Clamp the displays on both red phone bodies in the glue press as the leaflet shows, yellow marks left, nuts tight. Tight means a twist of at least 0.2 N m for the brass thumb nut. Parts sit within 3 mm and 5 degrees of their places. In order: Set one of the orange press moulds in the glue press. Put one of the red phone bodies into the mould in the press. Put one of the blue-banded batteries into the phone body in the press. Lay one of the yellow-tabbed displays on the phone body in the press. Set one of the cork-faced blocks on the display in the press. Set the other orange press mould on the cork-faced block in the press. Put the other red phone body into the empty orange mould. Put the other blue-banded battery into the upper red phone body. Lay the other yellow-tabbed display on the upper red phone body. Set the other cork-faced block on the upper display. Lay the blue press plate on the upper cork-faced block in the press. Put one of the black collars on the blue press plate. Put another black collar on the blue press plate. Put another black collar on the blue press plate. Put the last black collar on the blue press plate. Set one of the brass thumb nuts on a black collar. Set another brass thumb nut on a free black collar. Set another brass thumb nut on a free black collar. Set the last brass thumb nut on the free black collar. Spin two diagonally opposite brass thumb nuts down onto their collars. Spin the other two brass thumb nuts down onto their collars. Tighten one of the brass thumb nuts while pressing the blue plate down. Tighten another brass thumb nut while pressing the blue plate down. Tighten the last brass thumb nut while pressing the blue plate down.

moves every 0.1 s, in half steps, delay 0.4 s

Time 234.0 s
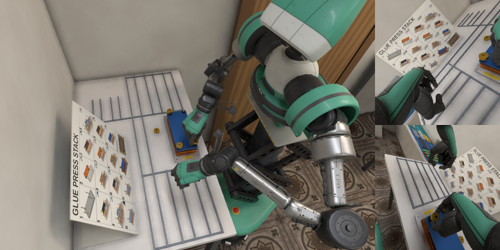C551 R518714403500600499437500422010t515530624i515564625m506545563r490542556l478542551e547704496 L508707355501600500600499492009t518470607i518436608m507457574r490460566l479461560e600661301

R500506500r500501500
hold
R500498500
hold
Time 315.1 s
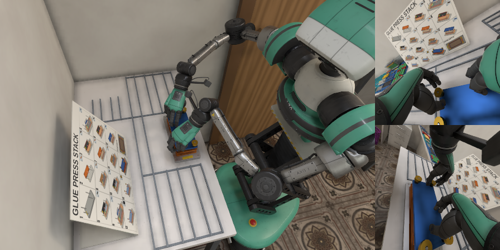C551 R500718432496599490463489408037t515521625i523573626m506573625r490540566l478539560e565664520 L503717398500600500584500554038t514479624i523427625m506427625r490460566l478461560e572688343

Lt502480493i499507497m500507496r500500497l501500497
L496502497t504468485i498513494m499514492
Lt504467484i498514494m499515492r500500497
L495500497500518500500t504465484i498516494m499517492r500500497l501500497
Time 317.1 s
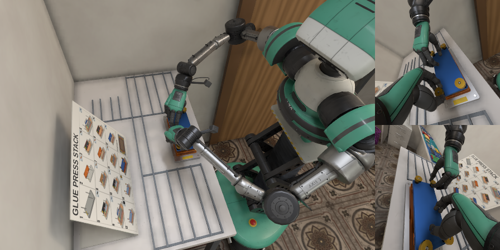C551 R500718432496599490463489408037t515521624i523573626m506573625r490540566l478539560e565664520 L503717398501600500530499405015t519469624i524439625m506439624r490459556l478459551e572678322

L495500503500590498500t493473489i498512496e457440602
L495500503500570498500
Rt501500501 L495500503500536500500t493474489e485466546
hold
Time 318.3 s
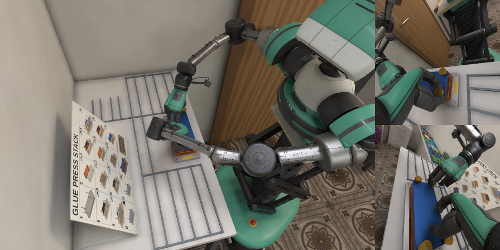C551 R500718432496599490463489408037t515521625i523573626m506573625r490540566l478539560e565664520 L503717398502600500433501426016t517469624i524438625m506437625r490457556l478459551e557662350

L498502498500408500500t499507500i499493500m500493500r500502502l500501501
L499500496502394500500t499508499i499491499m500493500r500501504l500501503e550534383
Rt500499500 L498500498502392500500t499507500r500503505l501502507
L500500500502396500500t499503500i499497500r500501506l501501506
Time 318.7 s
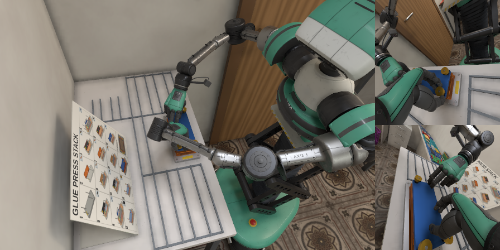C551 R499718432496599490463489408037t516521624i523573626m506573625r490540566l478539560e565664520 L502717399501600499444500417022t517472624i525435626m506435625r490457556l478459551e557662347

L502500502502402500500
R502518498t500499501 L500500502502404500500r500500504l500500502
L500502502502404500500i500501500r500500502l500500502
Rt499499501 L500502502500400500500r500500502
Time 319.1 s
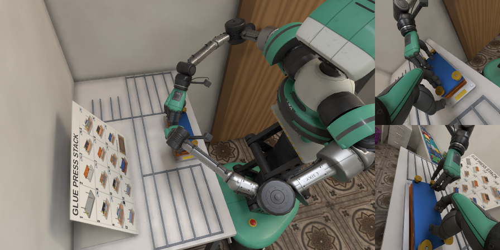C551 R499718432496599490463489408038t516520624i523573626m506573625r490540566l478539560e565664520 L502717398501600499516499401037t516479624i524427625m506428625r490459560l479461555e566669324

Rt500500501 L498500502500394500500
R500520500 L497500504500390500500r500500501e483522544
L496502501500388500500
L496502501498388500500
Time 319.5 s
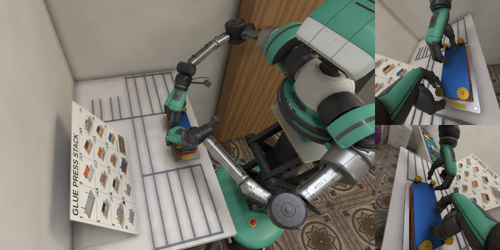C551 R500718432496599490463489408038t515520624i523573626m506573625r490540566l478539560e565664520 L502717398501600500577500436037t515480624i523427625m506427625r490460565l479461559e572670315

R500518500 L496502501498388498500e469516596
L498502502498416498500
L500502500496460499500
L500502498
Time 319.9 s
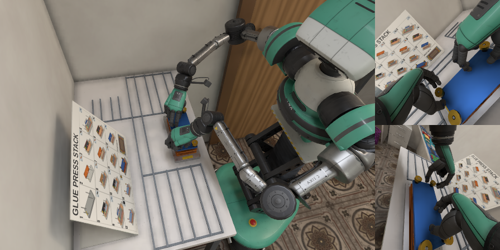C551 R500718432496599490463489408038t515521625i523573626m506573625r490540566l478539560e565664520 L502717398500600501600500500037t515480624i524427625m506427625r490460566l479461559e570674323

hold
Rt499500500
hold
L498502502500500498500t500498500i500502500m500502500
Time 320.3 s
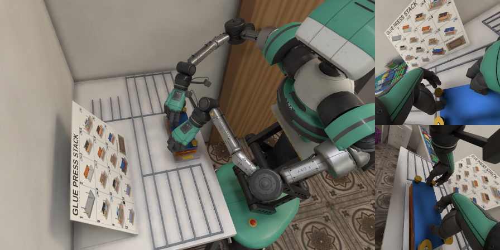C551 R499718432496599490463489408037t516521625i523573626m506573625r490540566l478539560e565664520 L503717398499600500584500555037t515480624i524427625m506427625r490460566l479461559e566677337

L496500499t500492500i500507500m500508500
Lt500488500i500511500m500512500
Lt500489500i500511500
L496502499t500493498i500503499m500503498
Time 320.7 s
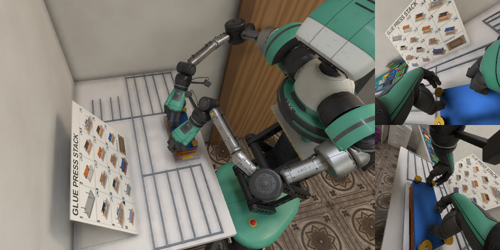C551 R499718432496599490463489408038t515521624i523573626m506573625r490540566l478539560e565664520 L503717398500600500584500555037t515479624i524427625m506427625r490460566l479461559e566677337

Lt502481493i499506497m500506496r500500497l500500498
Lt504469486i498511495m499512493l501500497
Lt504466485i498514495m499514494r500500497
L495500497500524500500t505466484i498516494m499515493r500500497l501499497
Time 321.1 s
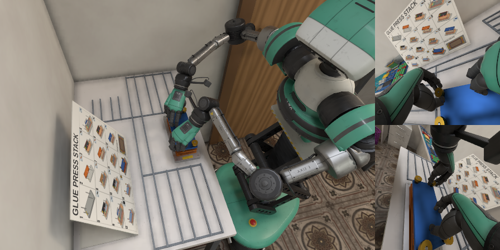C551 R500718432496599490463489408038t515521624i523573626m506573625r490540566l478539560e565664520 L503716398500600500584500555020t515472625i524437626m506437626r490460566l479461559e565677337

L495500497500560500500t505466485r500500497
R500518498 L495500497500582500500l500500498
L494500499500588500500t502467485r500500497l500500498e520480429
L494500501500588500500t499467485m501513495l500500498
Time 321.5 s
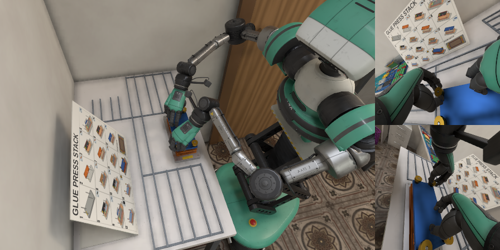C551 R500718432496599490463489408037t515521624i523573626m506573625r490540566l478539560e565664520 L503717398500600500585500553016t515469623i524437624m505438624r490460563l479461557e565677337

L493500503502588500500
R500520500 L493500503502590500500t496469486i496514495m501511495r500499498l500499498
L495500503502590500500
Rt500501500 L495500503502590500500t494471487i497513495m500510495
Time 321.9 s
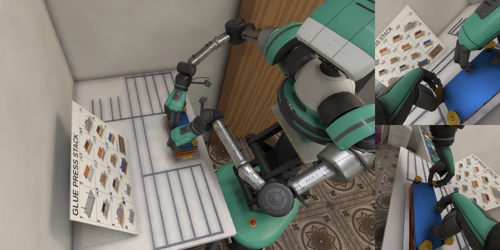C551 R500718432496599490463489408038t515520624i523573626m506573625r490540566l478539560e565664520 L503717398501600500600499507014t521468624i525439624m505441623r490460560l479460554e569675325

L495500503502588500500t494472488i498513495m500509495r499499499l500499499
Rt500502500 L495500503502588500500t492479492i498509497m500505497
L497500504502588500500t492477491i498510497m500507497r499499499
L497500504502572500500t493474489i498512496m500509497r500498499
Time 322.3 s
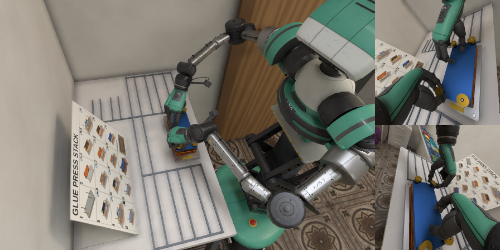C551 R500718432496599490463489408038t515520624i523573626m506573625r490540566l478539560e565664520 L502717398501600499584499446015t521469624i524438624m506440624r490459557l478459552e572671316

L497500505502550500500t495470487i497515495m500511496
Rt500502501 L497500505500534500500m500511495
L497500504500530500500t496471487i497514495
L497500504500530500500t495472488m501510495
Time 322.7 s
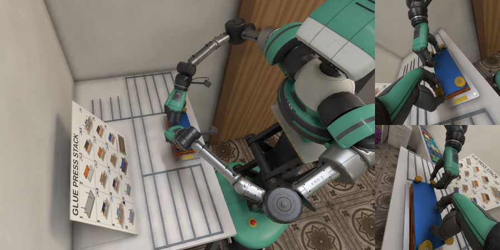C551 R500718432496599490463490408038t515520624i523573626m506573625r490540566l478539560e565664520 L502717398501600500528500404015t518469624i524437625m505439624r490458556l478458551e569668318

L497500504498530500500
Rt500502500 L497500504498546500500
R500518500 L497500504498570498500
L499500504500568498500t495473488i498513495m500510495
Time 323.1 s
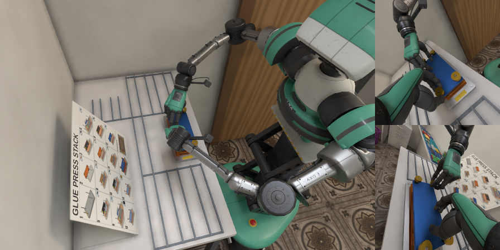C551 R500718432496599490463490408038t515520625i523573626m506573625r490540566l478539560e565664520 L502717398500600501503501400015t518469624i524437625m505440624r490457555l478458551e566668324

L499500504500548500500e475476552
L499500504498536500500
Rt499502500 L500500502498532500500
L500500502498530500500
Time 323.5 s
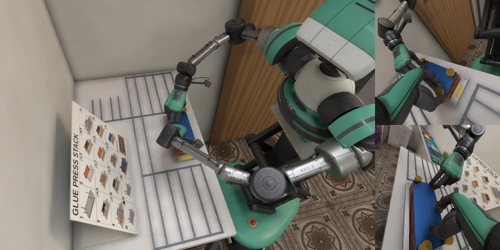C551 R500718432497599490463490408037t515521624i523573626m506573625r490540566l478539560e565664520 L502717398501600500465501406015t516469624i524437625m506439624r490457555l478458551e562667333

L499500504498530500500
L500500502498522500500t498472488i497514495m500511495
hold
hold
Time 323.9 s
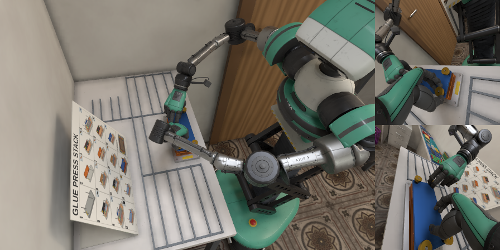C551 R499718432497599490463490408038t515521624i523573626m506573625r490540566l478539560e565664520 L502717398501600501442501418015t514469623i525438624m506439624r490457555l478458551e558663343

hold
Lt499485495i498507498m500506498e496490501
L498500500t501500500i499500500m500501500
L498500500500496500500t500501500i500499500m500499500
